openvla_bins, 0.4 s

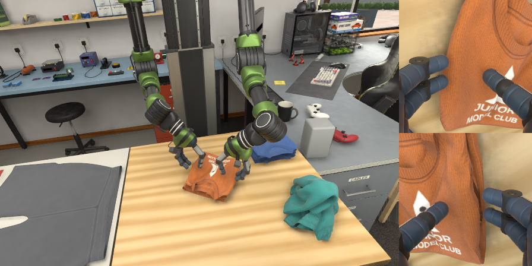R -24 118 874, 26 85 45, -88 1 48, 35, tips 0 -26 146, 12 25 147, -12 26 146. L 111 142 818, -13 80 59, -96 -25 13, 35, tips 0 27 145, 12 -25 147, -12 -25 147. Base. Camera 632, -7 -83 -55

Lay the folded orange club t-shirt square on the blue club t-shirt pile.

128 138 135 128 128 128 71 128 128 128 128 128 128 128 128 128 128 138 135 128 128 128 70 128 128 128 128 128 128 128 128 128 128 128 128
